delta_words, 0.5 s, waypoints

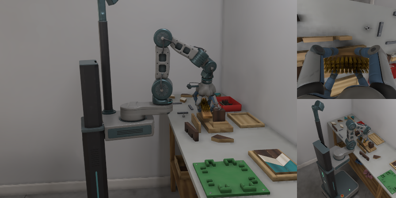R 307 447 1702, -2 95 31, 68 -21 70, 71, tips 0 -45 156, 45 0 157, 0 45 157, -45 0 157. Base. Camera 1407, -1 22 97, 100 3 0

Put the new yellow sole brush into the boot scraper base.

R right 20 down 7 near 18 tipright 1 close 15t500510498i482500495m500483496r518500495 B500500500
